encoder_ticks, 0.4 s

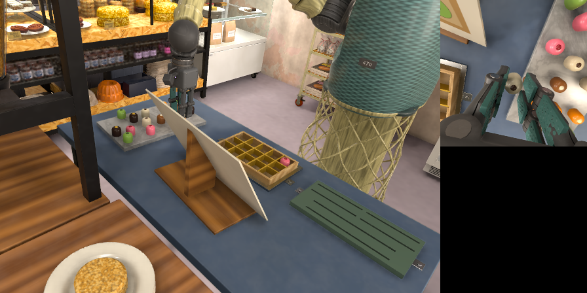R joints 127 45 33 98 -66 -59 41, 766 -366 102, 1 0 -100, -13 -99 -1, 25. Torso joints 660. Camera 1456 272 586, -69 -48 -54, -61 78 10
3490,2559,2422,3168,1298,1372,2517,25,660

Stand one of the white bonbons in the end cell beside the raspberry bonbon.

3498,2495,2438,3255,1289,1410,2648,22,659
